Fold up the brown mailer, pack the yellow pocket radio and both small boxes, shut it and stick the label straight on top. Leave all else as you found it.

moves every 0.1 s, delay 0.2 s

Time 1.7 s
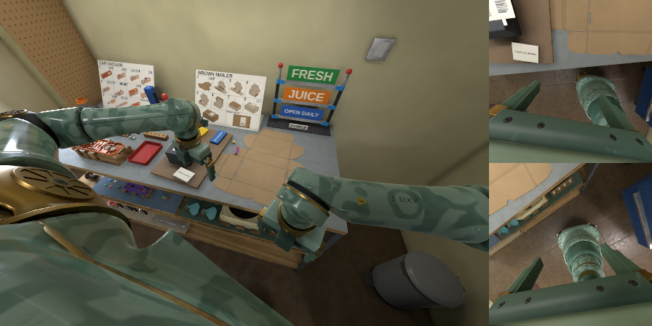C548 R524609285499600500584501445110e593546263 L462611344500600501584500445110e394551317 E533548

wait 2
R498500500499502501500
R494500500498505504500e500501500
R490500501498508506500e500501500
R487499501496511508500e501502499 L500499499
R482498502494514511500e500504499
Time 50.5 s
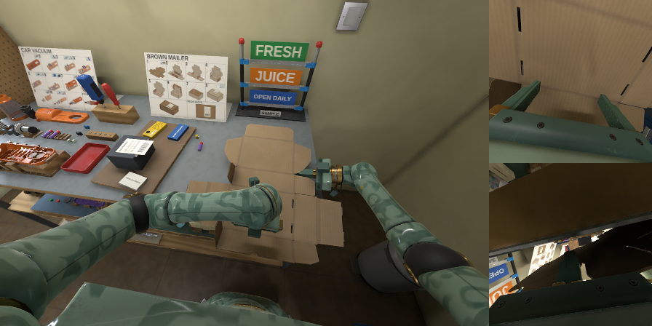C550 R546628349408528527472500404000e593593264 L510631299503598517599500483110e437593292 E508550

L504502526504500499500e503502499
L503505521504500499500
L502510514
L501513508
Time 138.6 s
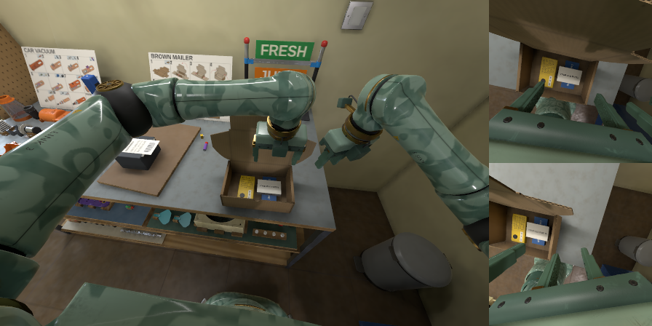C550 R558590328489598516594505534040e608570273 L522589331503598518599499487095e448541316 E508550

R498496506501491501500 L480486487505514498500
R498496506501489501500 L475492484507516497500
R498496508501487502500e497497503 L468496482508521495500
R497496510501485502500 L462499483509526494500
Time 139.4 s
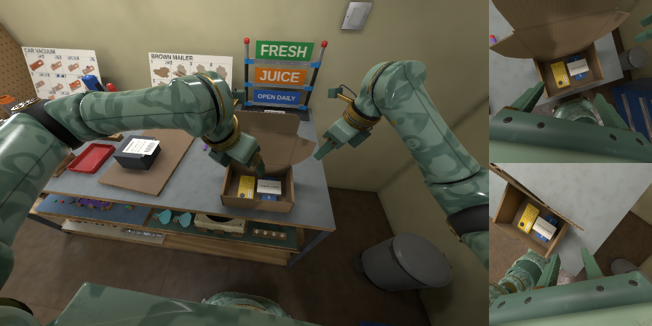C550 R556587336478597513575508566040e604570277 L499581320530591530577495436095e415546312 E508550

R498494511502482502500 L463500528507529488500
R498495511502482503500 L464500538505529487500e471522465
R499495512502482503500e493492509 L466500546504528487500e495528481
R498495513502481502500e492489511 L468501553503527487500e513521501
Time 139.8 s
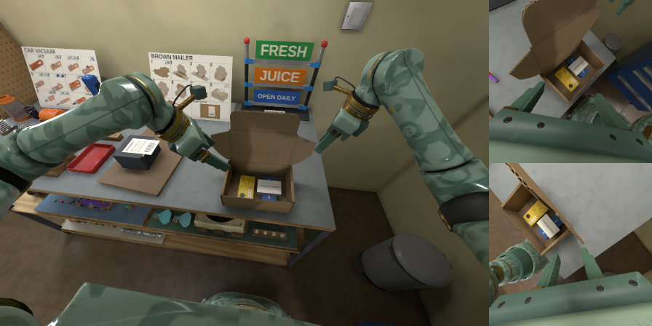C550 R556585341472596508553508584040e601568280 L482581330556581519540494409095e390559294 E508550

R498495512502482502500e491490510 L473502551502523488500
R498496510502485502500e494490508 L480504542501518490500
R499496507501489502500e496491506 L486507530501513493500
R500497505501491501500 L491511521501509496500
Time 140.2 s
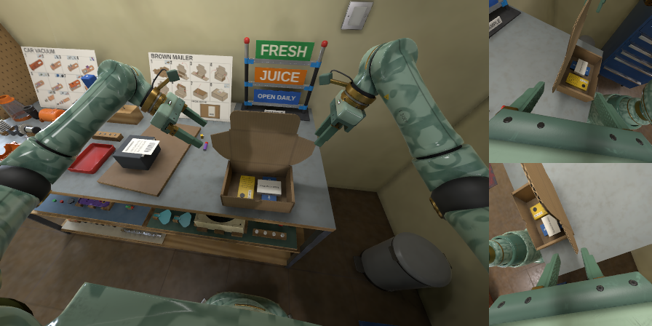C550 R555583346467594502528507596040e597565284 L469581351573568496502492400095e393567292 E508550

R500497504501492501500 L495515512501506498500
R499497504501494501500 L498517504
R499498502501496500500 L500514500
hold
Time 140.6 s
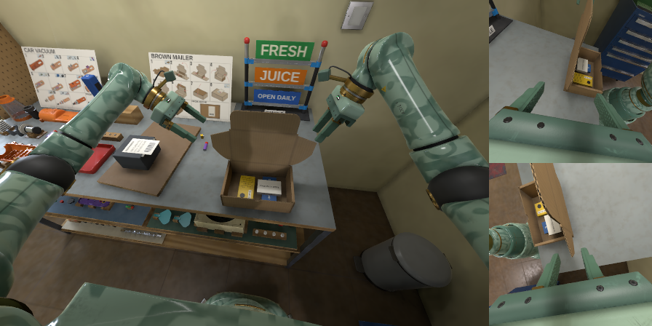C550 R554582349465594499515507599040e595561287 L466586359576564487489493401095e401567298 E508550

hold
hold
hold
hold
R500499499
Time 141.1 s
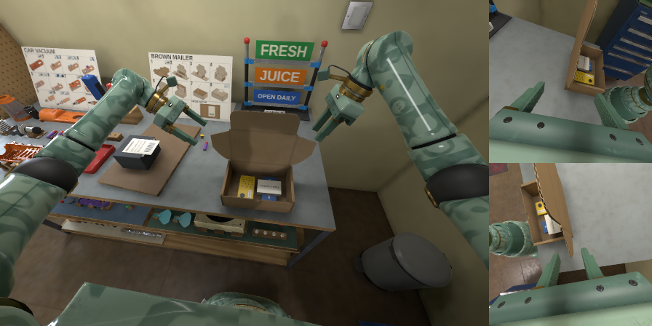C550 R554582349465594498512506599040e594561288 L466589359576564487489494401095e401569298 E508550

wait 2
R497509500500499500500 L508506498500500500460
R493519500500497500500 L516513497501501500460
R491523499501497500500 L519516497501501500460
R491522499501497500500 L518515497500500500478
R491522499501497500500 L519515496500500500500
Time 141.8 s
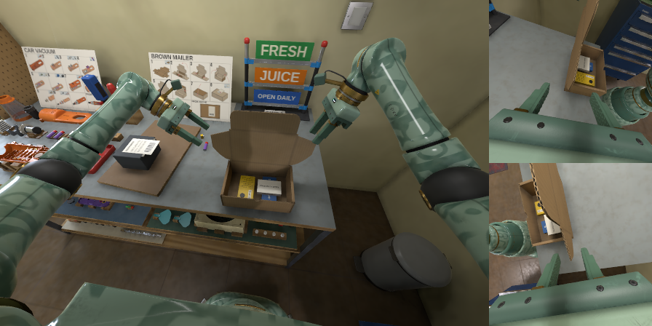C550 R553585349466594498510506599040e592564288 L468591359576564487488494401077e403570298 E508550

R492521499500497500500e488516497 L517515496501501500500
R495513500 L511509497
hold
R500499499501500500500
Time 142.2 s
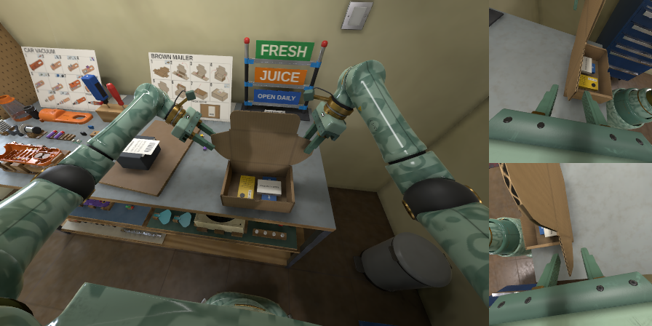C550 R549596349465594497505505600040e588570286 L477599357575564486487495401040e408575298 E508550

hold
hold
hold
R500499499500500500460 L500499500500500500460
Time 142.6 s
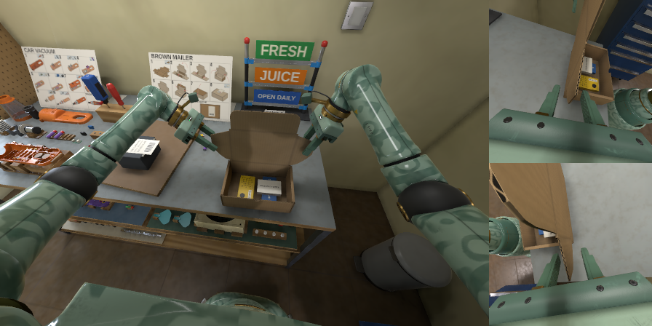C550 R549597349465594497505505600040e587571286 L478600357576564487487495401040e408575298 E508550

hold
hold
L500500499
hold
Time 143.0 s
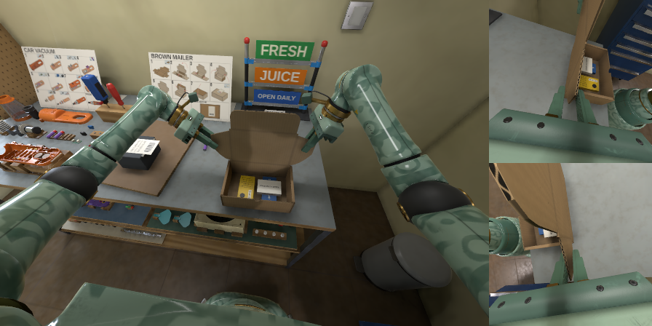C550 R549597349465594497505505600010e587571286 L478600357576564487487495401022e408575298 E508550

hold
R499499498500507500500 L499500496500494500500
R499499495501514499500 L499500493501487501500
R498499492501518499500 L500500490501481501500
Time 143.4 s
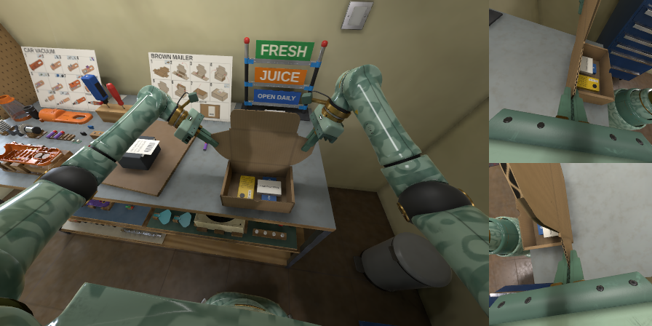C550 R549597349465594498506505600002e587571286 L478600357576564488488495401002e408575298 E508550

R498500492501522499500 L501501489501478501500
R497500492501524499500 L502501489501478501500
R497500492501524500500e507509489 L502501489501478501500
R496500493501524500500e505508491 L503502488500477501500
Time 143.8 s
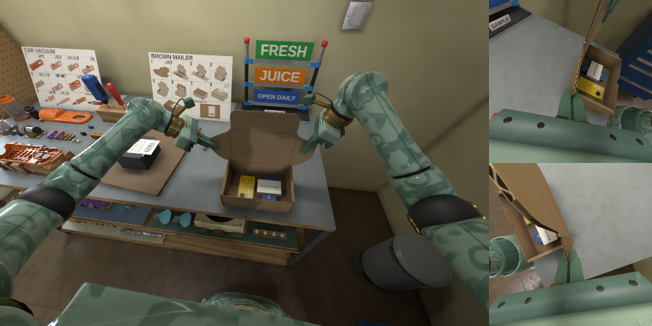C550 R548597347467594508531502595002e592575282 L478599354576565509514498401002e398579289 E508550

R496500493501524500500e505506493 L504502489500477501500
R495500494501524500500e504504495 L505502489500478501500e500512486
R495500494501523500500e502502497 L506503490500478501500
R495500494501523500500e501502498 L508503491500478500500
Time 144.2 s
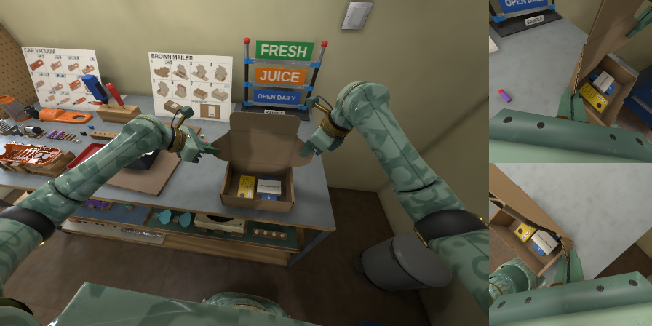C550 R546597343474594523567500574002e595579277 L479599349566564540552501414002e392582279 E508550

R495500495501524500500e499500500 L508503491500478500500
R494500496501524500500e498499502 L509504492500478500500
R494500496501524500500e496498504 L510504493500478500500
R494500497501523500500 L510504494500478499500
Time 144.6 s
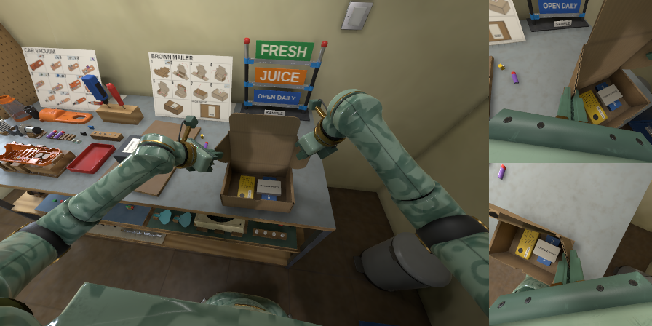C550 R544597341483593532587499550002e596580276 L481599346550562560576502435002e397591275 E508550

R494500498501523500500 L510504495500478499500
R493500498501524501500 L511504496500478499500
R493500499501523501500 L510505497501479499500
R494500498503520501500 L509506497503482499500
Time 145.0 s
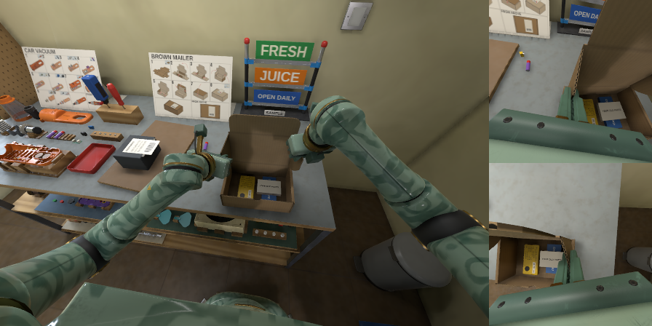C550 R542597340495592539599499515002e594580277 L485600343527560575594501466002e414602272 E508550

R495501497505516500500 L507507496505486498500
R496503494509509499500 L504509494509493498500
R497505491512503499500 L501510493512499499500
R498507489513500498500 L499511492513500499500
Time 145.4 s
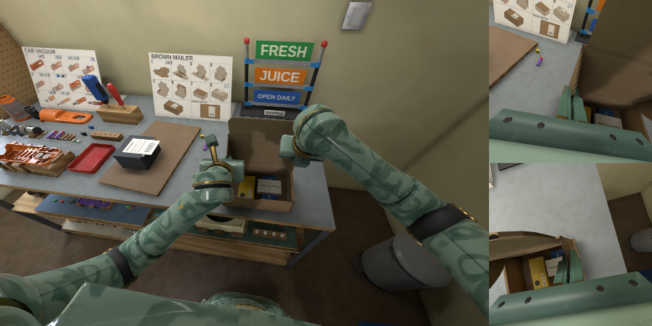C550 R539598339507589545599501484002e592579280 L488600342505554584600499495002e430609267 E508550

R498507489513499498500 L499512492513500499500e477497494
R498508490514499498500 L499512492513500499500e480497495
R498509491514500498500 L499513493514500499500e485498494
R498509491514500498500 L500513493513500500500e490498493
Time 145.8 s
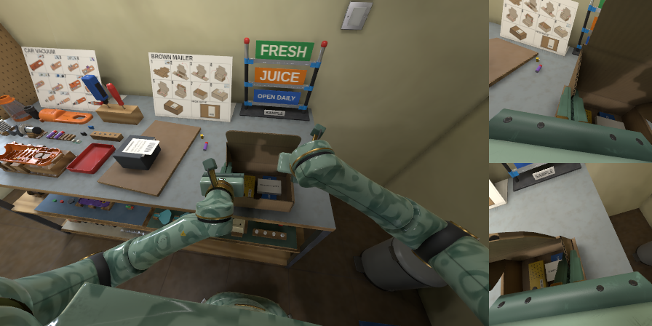C550 R538601334510575565598502482002e594585273 L488604338505532595600497496002e420608263 E508550

R499509491513499498500 L500513494513500500500e493499494
R499507492512499499500 L500511495511500500500
R498506494509499499500 L500510496509500500500
R498503497505499500500 L500507497
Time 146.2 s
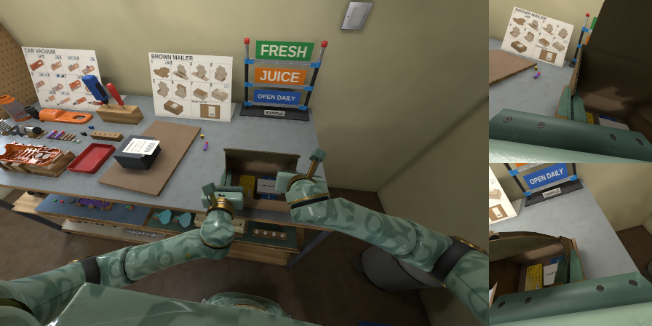C550 R538605331512558580598504482002e598588266 L488608336506510599600495494002e415607261 E508550

L500504498501500501500
hold
hold
R499499499499499500540
R499499499499499500540
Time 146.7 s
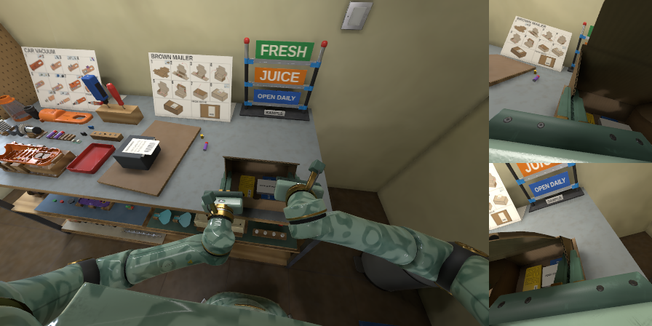C550 R538606330513552584598504483002e599590264 L488610335506502600600495494002e414607259 E508550

R499499500499500501540
R500500501500500501534
R501501500500500500500
R501500500
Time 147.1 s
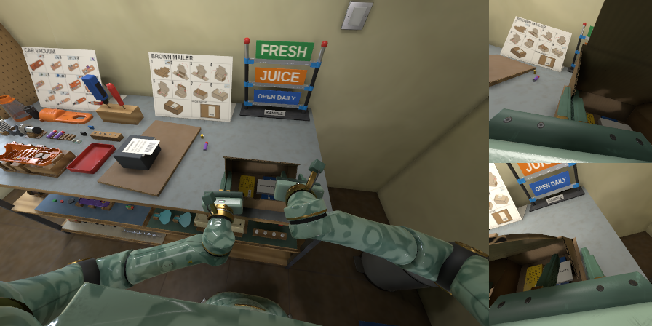C550 R538606330512553584598504483047e599590264 L488610335507502600600495494002e414607260 E508550

R500499498
R499494492
R498489485499499500500
R498485482498495500500
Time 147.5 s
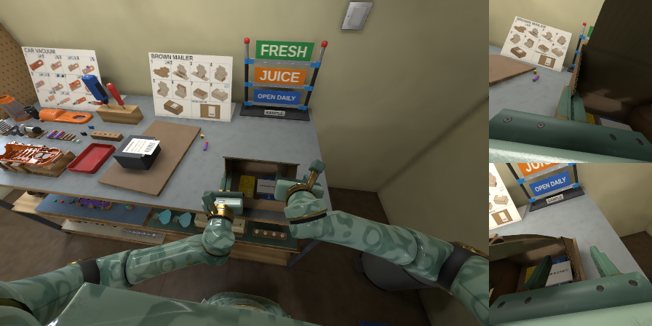C550 R538606330512553584598504483072e599590263 L488610335507502600600495494002e414607259 E508550

R500482484497490499500
R503480491494484498500
R505479498491478498500
R507478503489471498500
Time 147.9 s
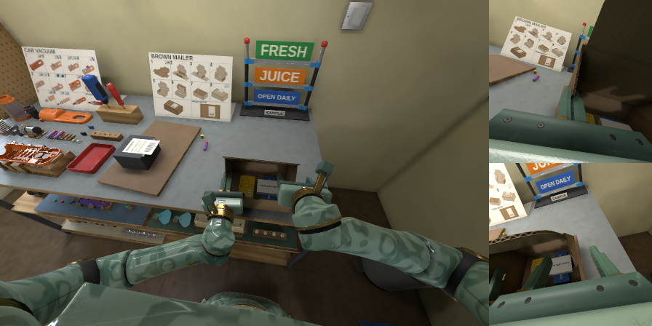C550 R537601323507555583599504489072e602589261 L488610335507502600600495494002e414607260 E508550

R509476505487465498500
R510473506486462498500
R508471508486463498500
R504472509487465499500
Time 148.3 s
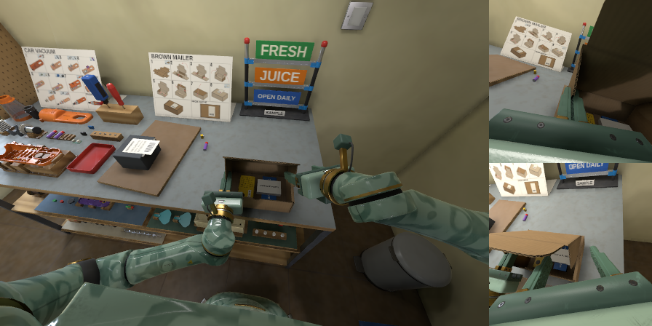C550 R540591323476568569595501532072e619569261 L488610335507502600600495494002e414607259 E508550

R498475509488467500500
R490479509489471500500
R482483509491476500500
R470488511492478499500
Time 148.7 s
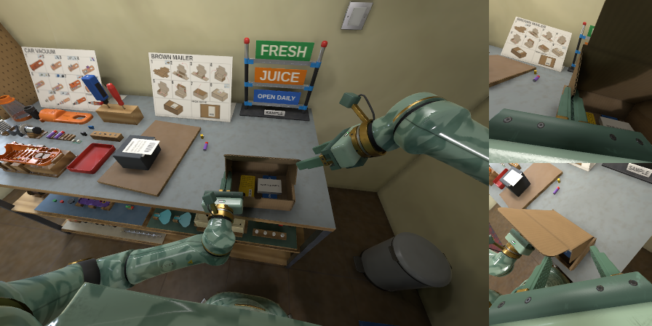C550 R541580326450580534565509575072e624554264 L488610335506503600600496494002e414607260 E508550

R459491512493478498500
R453493513493479498500
R454494512493481499500
R461498510494485499500
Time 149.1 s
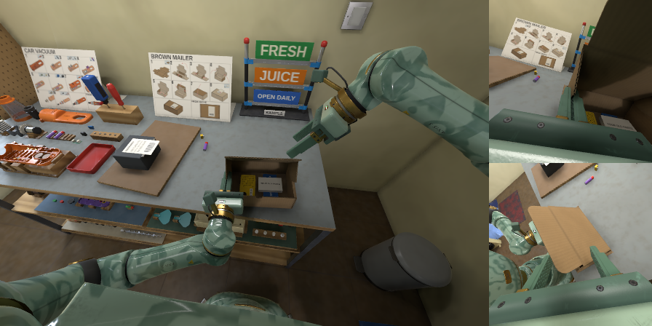C550 R529574330444583504535519592072e610549281 L488610335506502600600497494002e414607259 E508550

R470503507497490499500
R478509504499495500500
R485513501500498500500
R490513497
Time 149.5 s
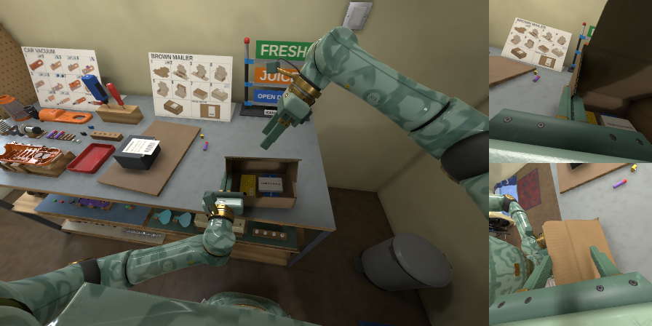C550 R512574334447583483513527595072e590546294 L488610335506502600600496494002e415607259 E508550

R494511493
R496512487
R498515483
R498521484502500500500
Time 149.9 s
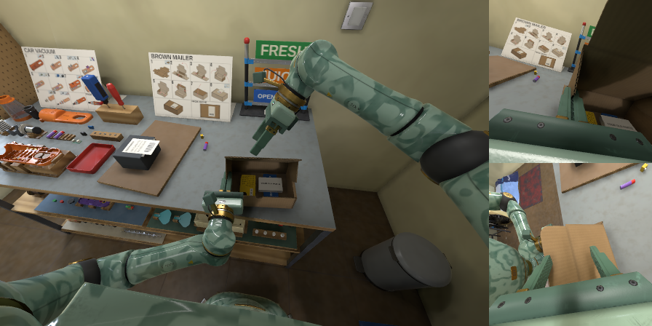C550 R507578334448583482511528596072e586549294 L488610335506502600600496494002e414607259 E508550

R498524487505500499500
R500521493511500498500
R500517499516499498500
R501518505516499498500
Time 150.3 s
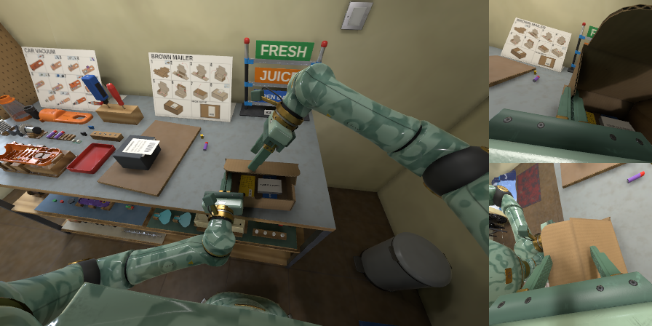C550 R506587327448584485511524596072e590555292 L488610335506501600600496494002e414607259 E508550

R502521510513500498500
R502521514505500499500
R503518514497500500500
R502511510496500500500
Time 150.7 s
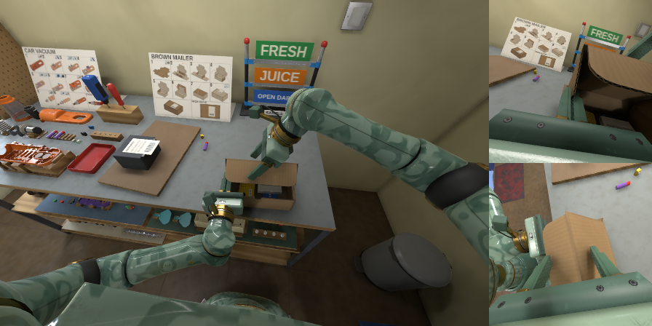C550 R506595329450586503512503599073e593561288 L488610335506502600600496494002e414607260 E508550

hold
hold
hold
L500501500498500499518
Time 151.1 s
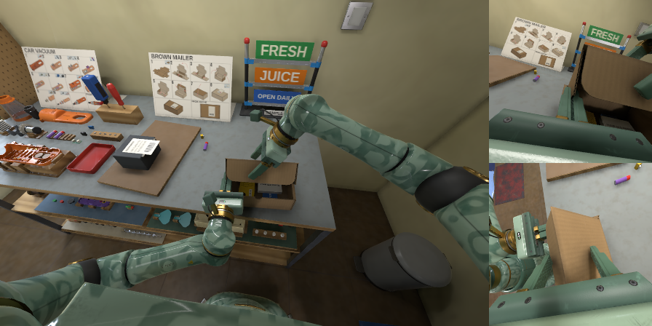C550 R506599332449586500511507599073e591563289 L488610335506502600600496494002e414607260 E508550

hold
hold
L500499500500500500500
L500499494
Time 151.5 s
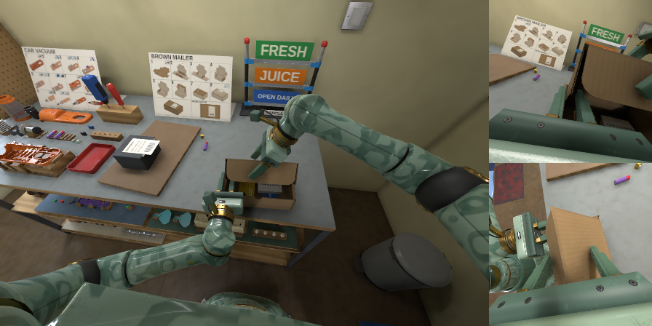C550 R506599332449586500511507599073e591563289 L488610335506503600600496494020e414607259 E508550

L499499485
L498499478
L498499477
L497499481499501500500e493499492
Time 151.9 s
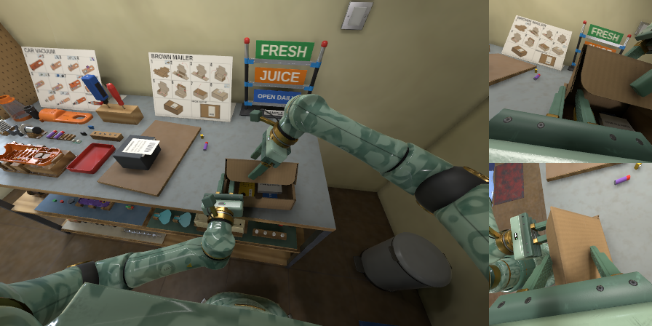C550 R506599332449586500511507599073e591563289 L488610332506504600600496494020e414607257 E508550

L493499488498503501500
L487500494497507502500
L481500499495510503500
L479500502494511503500
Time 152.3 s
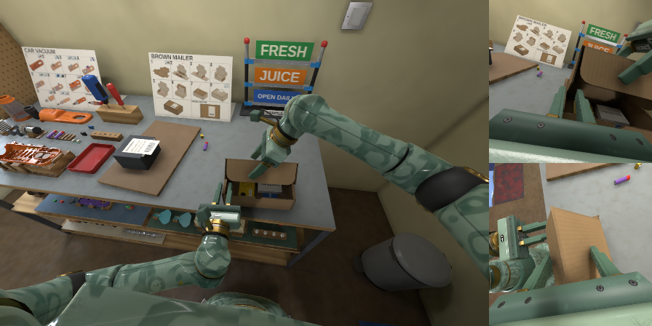C550 R506599332449586500511507599073e591563289 L486610324508505600600496492020e410607253 E508550

L481499504494511503500
L486499507494511503500
L492500510494511503500
L498501517493513503500e480471522
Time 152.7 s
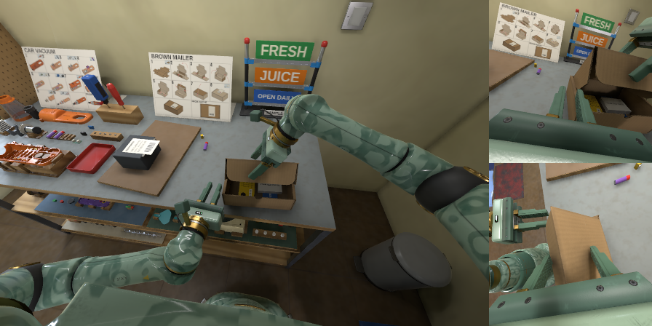C550 R506599332449586500511507599073e591563289 L477610324524514596597499476020e393596256 E508550

L503502524491515504500e483468529
L505502528491516505500
L506501528491517504500
L508500523492513503500
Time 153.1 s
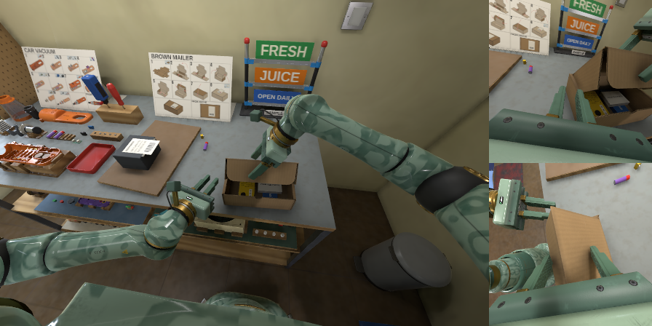C550 R506599332449586500511507599073e591563289 L476611331541526588591501458020e384584265 E508550

L512499515495508502500
L514500509498504501500
L512502505
L508505502
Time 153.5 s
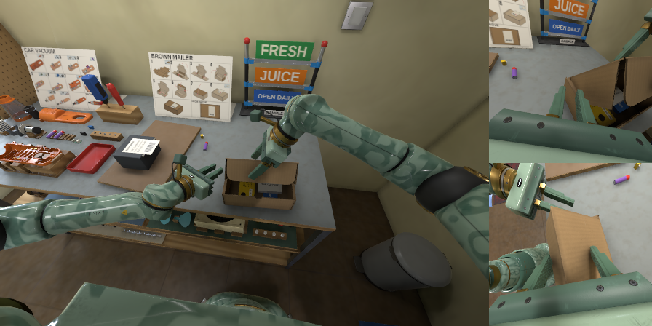C550 R506599332449586500511507599073e591563289 L480611341555537575581500441020e383575275 E508550

L503509500
R500500500501500500497 L501512499
R500500500501500500496 L501512499
L501510500
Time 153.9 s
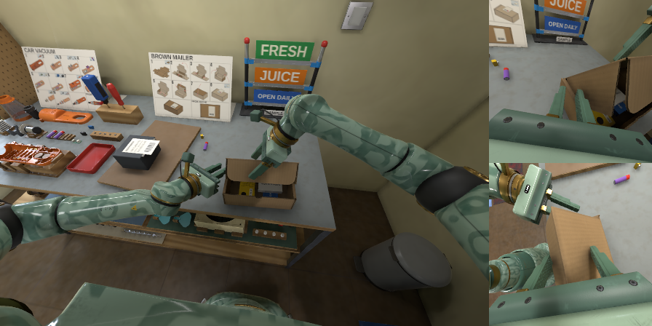C550 R506599332450586500511507599073e591563289 L483613342555537574580500440020e386577277 E508550

L500507499
hold
hold
hold
